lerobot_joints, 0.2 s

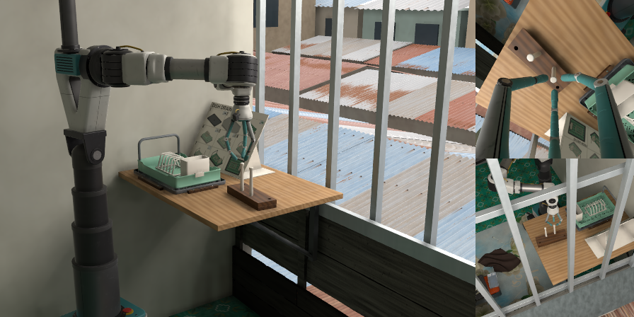R joints 90 58 -102 117 84 -78 -30, 514 -226 166, 0 0 -100, 1 100 0, 31, tips 0 -22 200, 19 11 200, -19 11 200. Torso joints 438. Base. Camera -1052 -1757 751, 69 68 -26, 70 -71 0
{"j1.pos": 89.6, "j2.pos": 58.0, "j3.pos": -101.9, "j4.pos": 117.4, "j5.pos": 84.5, "j6.pos": -77.8, "j7.pos": -29.6, "grip.pos": 17, "thumb_x.pos": 0.0, "thumb_y.pos": -21.6, "thumb_z.pos": 199.5, "index_x.pos": 19.0, "index_y.pos": 10.6, "index_z.pos": 199.8, "middle_x.pos": -18.9, "middle_y.pos": 10.5, "middle_z.pos": 199.6, "t1.pos": 438.1, "forward.pos": 0.0, "left.pos": 0.0, "turn_left.pos": 0.0}

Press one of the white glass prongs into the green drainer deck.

{"j1.pos": 89.6, "j2.pos": 58.0, "j3.pos": -101.9, "j4.pos": 117.5, "j5.pos": 84.3, "j6.pos": -78.0, "j7.pos": -29.6, "grip.pos": 17, "thumb_x.pos": 0.0, "thumb_y.pos": -21.9, "thumb_z.pos": 199.6, "index_x.pos": 19.0, "index_y.pos": 10.5, "index_z.pos": 199.9, "middle_x.pos": -18.9, "middle_y.pos": 10.4, "middle_z.pos": 199.7, "t1.pos": 437.9, "forward.pos": 0.0, "left.pos": 0.0, "turn_left.pos": 0.0}
